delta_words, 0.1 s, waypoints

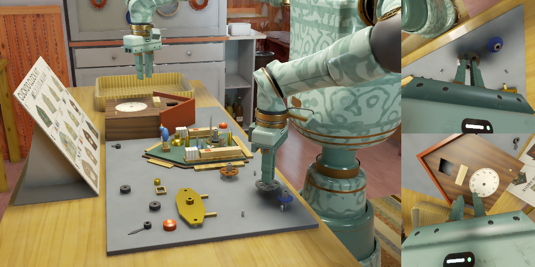R -174 301 1268, 0 100 0, -69 0 -73, 21. L 146 423 826, 0 100 -1, -45 -1 -90, 12. Base. Camera 475, 0 36 93, 100 1 0

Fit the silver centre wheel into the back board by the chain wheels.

R right 0 tipaway 0 L left 10 up 53 away 21 close 11 B500500500
